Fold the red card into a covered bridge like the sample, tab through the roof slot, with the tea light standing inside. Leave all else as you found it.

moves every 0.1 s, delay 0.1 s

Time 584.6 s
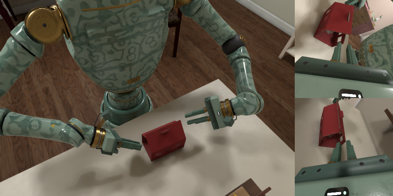C553 R494676329589545501533435432016e376628339 L542676357410544497467438572016e595649433

R478494492512500505540 L522494509489500495540
R485495496509500504539 L515496507492500497540
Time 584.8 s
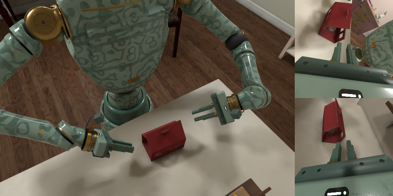C553 R490675327588548504535442426031e375625339 L547675359412547494465445576028e597648435

R492497498505500502500 L508498503496501498514
hold
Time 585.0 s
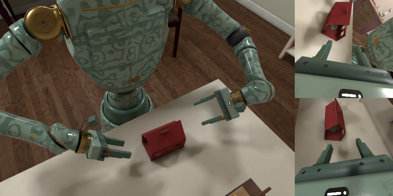C553 R486674326586550507537448423070e373623340 L550674360413549490464451579068e599646438

L499499500500500500500
hold
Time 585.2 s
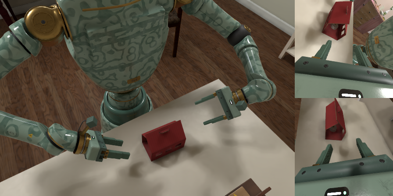C553 R486674326586550508537450422070e372623340 L551674360414550491464452580070e599646439

L500500501
hold
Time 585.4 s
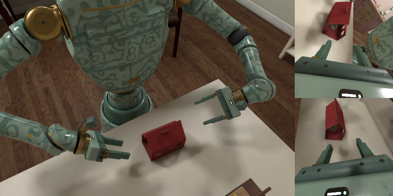C553 R486674326586550508537449422070e372623340 L551674360414550490464452580070e599646439

hold
hold
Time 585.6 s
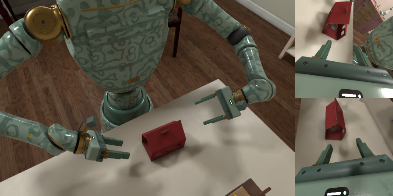C553 R486674326586550508537449422070e373623340 L551674360414550490464452580070e599646439

hold
hold
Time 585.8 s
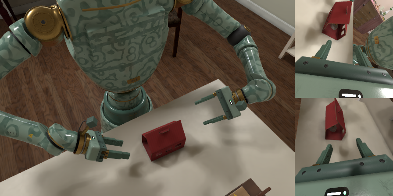C553 R486674326586550508537449422070e373623340 L551674360414550490464452580070e599646439

hold
hold
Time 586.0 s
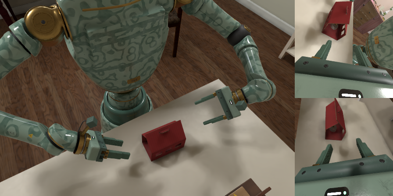C553 R486674326586550508537449422070e373623340 L551674360414550490464452580070e599646439

hold
hold
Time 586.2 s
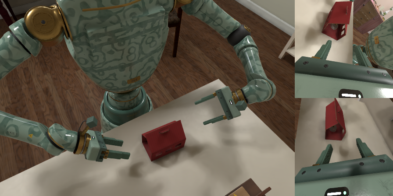C553 R486674326586550508537449422070e373623340 L551674360414550490464452580070e599646439

done
